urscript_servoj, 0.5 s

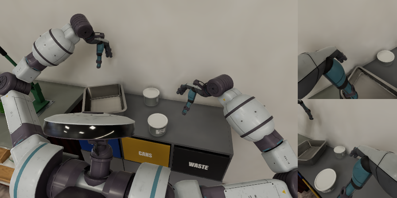R joints 117 72 -55 120 -78 68 -136, 632 -221 1099, -14 48 -86, 96 27 -1, 119, tips 22 -25 145, 30 143 143, 6 148 140. L joints 148 52 -73 101 82 -97 47, 736 252 1246, 0 0 -100, -100 0 0, 119, tips 21 14 152, 30 -130 154, 6 -130 154. Torso joints 292. Camera -163 -262 1721, 77 21 -61, 26 -97 -1
servoj([2.0436, 1.2626, -0.9644, 2.0967, -1.3614, 1.1896, -2.3745]) # right
rq_move(0) # right
set_thumb([0.022, -0.025, 0.145]) # right
set_index([0.030, 0.143, 0.143]) # right
set_middle([0.006, 0.148, 0.140]) # right
servoj([2.5817, 0.9091, -1.2661, 1.7558, 1.4345, -1.6977, 0.8148]) # left
rq_move(0) # left
set_thumb([0.021, 0.014, 0.152]) # left
set_index([0.030, -0.130, 0.154]) # left
set_middle([0.006, -0.130, 0.154]) # left
set_torso([0.292])

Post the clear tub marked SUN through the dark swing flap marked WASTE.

servoj([1.8677, 1.1895, -0.9938, 2.1250, -1.1952, 1.0132, -2.5959]) # right
set_thumb([0.021, -0.036, 0.138]) # right
set_index([0.030, 0.151, 0.138]) # right
set_middle([0.006, 0.152, 0.139]) # right
servoj([2.5829, 0.9088, -1.2655, 1.7554, 1.4348, -1.6991, 0.8146]) # left
set_torso([0.291])
